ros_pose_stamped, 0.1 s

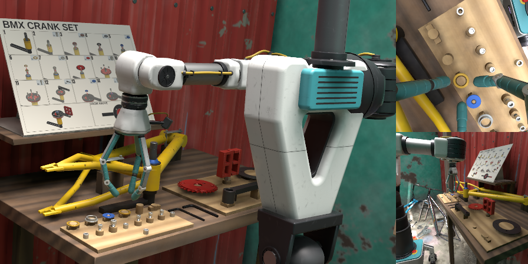R 467 81 70, -1 0 -100, -62 78 0, 38, tips 0 -26 200, 22 13 199, -21 12 199. Base. Camera -675 800 531, 76 -61 -22, -60 -79 11
pose: {position: {x: 0.4668, y: 0.0809, z: 0.0704}, orientation: {x: 0.331, y: -0.944, z: 0.000, w: 0.004}}
gripper: {position: 0.0376}
thumb: {thumb_x: 0.0000, thumb_y: -0.0258, thumb_z: 0.1998}
index: {index_x: 0.0217, index_y: 0.0127, index_z: 0.1994}
middle: {middle_x: -0.0215, middle_y: 0.0122, middle_z: 0.1994}
base: {forward: 0.0000, left: 0.0000, turn_left: 0.000}

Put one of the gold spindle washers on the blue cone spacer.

pose: {position: {x: 0.4670, y: 0.0805, z: 0.0653}, orientation: {x: 0.331, y: -0.944, z: 0.000, w: 0.002}}
gripper: {position: 0.0378}
thumb: {thumb_x: 0.0000, thumb_y: -0.0261, thumb_z: 0.1994}
index: {index_x: 0.0219, index_y: 0.0129, index_z: 0.1995}
middle: {middle_x: -0.0217, middle_y: 0.0124, middle_z: 0.1995}
base: {forward: 0.0000, left: 0.0001, turn_left: 0.000}
